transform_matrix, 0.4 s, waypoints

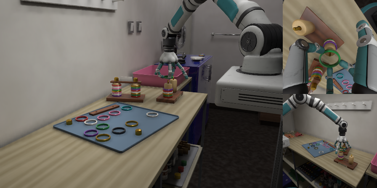R 544 -405 143, 0 -1 -100, 13 99 -1, 55, tips 0 -36 137, 100 -32 139, 21 28 136, -21 28 136, -104 -34 137. Base. Camera 36 965 443, 43 -86 -27, -89 -45 0
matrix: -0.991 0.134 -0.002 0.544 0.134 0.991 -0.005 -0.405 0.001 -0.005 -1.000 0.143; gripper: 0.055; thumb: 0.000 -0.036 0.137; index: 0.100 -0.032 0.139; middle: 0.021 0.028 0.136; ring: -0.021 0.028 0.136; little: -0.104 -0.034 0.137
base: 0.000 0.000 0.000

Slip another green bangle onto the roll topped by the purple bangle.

matrix: -0.990 0.139 -0.003 0.543 0.139 0.990 -0.007 -0.404 0.002 -0.008 -1.000 0.127; gripper: 0.040; thumb: 0.000 -0.033 0.136; index: 0.100 -0.033 0.139; middle: 0.019 0.026 0.135; ring: -0.019 0.026 0.135; little: -0.106 -0.034 0.136
base: 0.000 0.000 0.001
